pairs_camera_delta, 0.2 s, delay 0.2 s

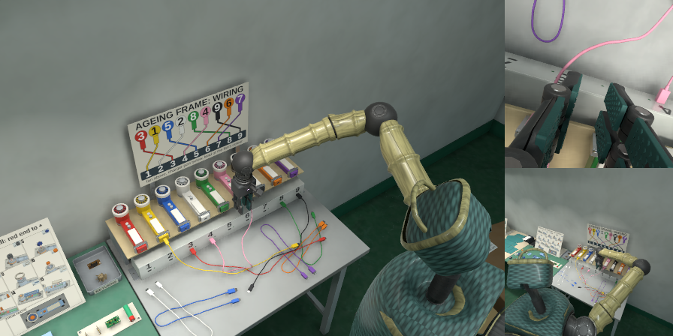R -37 144 1742, -4 70 71, -82 38 -43, 26. Camera 1464, 2 -73 -68

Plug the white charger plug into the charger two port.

position x=-83 y=+55 z=-56 rotation rx=-0.3 ry=-2.8 rz=-3.1
